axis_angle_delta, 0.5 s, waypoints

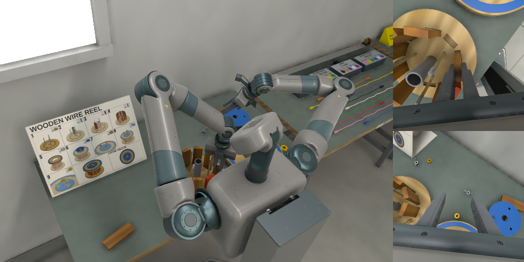R 538 -266 1099, 50 29 -82, 50 -87 0, 58. L 331 -104 971, 0 1 -100, -78 -63 0, 14. Base. Camera -363 559 2115, 57 -43 -69, -54 -84 8

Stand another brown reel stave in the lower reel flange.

right position: 0.0 0.0 0.0
left position: 0.0 0.0 0.8; rotation: -0.20 0.98 -0.05 0.1; gripper: 2.9
base: 0.0 0.0 0.0
